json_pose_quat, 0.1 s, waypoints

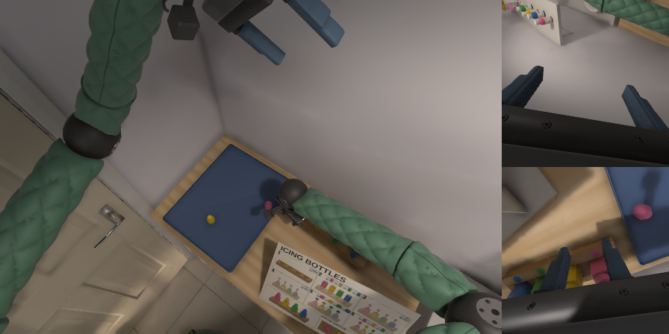R 702 -300 157, 0 0 -100, 61 80 0, 44. L 658 -281 912, 0 -75 -67, 42 61 -68, 110. Base. Camera 335 -315 1169, 46 17 -87, 25 -97 -6
{"right": {"position": [0.702, -0.300, 0.157], "rotation": [0.002, 0.320, 0.947, -0.001], "gripper": 0.044}, "left": {"position": [0.658, -0.281, 0.912], "rotation": [0.089, 0.195, 0.892, -0.399], "gripper": 0.110}, "base": [0.000, 0.000, 0.000]}

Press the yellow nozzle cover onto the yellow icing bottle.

{"right": {"position": [0.700, -0.269, 0.149], "rotation": [0.003, 0.312, 0.950, 0.000]}, "left": {"position": [0.659, -0.280, 0.912]}, "base": [0.000, 0.001, 0.000]}
